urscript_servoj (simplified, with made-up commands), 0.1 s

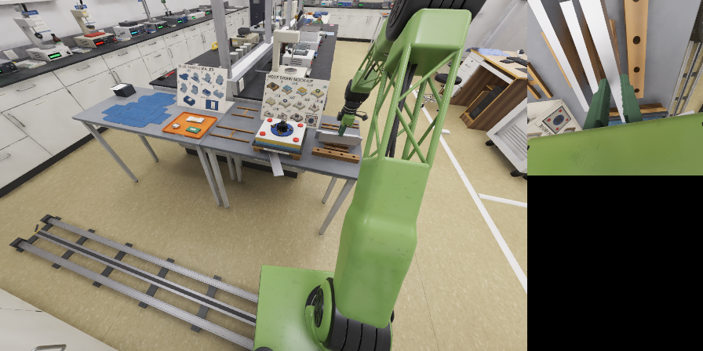R joints 10 40 98 0 43 85, 867 -147 119, 0 0 -100, -100 10 0, 18. Torso joints 586. Base. Head 5 49. Camera 18 201 705, 66 6 -75, 9 -100 0
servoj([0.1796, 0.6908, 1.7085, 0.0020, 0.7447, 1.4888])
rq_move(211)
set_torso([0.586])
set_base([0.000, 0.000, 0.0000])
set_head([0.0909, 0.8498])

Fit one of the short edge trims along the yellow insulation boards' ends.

servoj([0.1319, 0.6490, 1.7900, 0.0140, 0.7088, 1.2045])
rq_move(234)
set_base([0.000, 0.000, 0.0001])
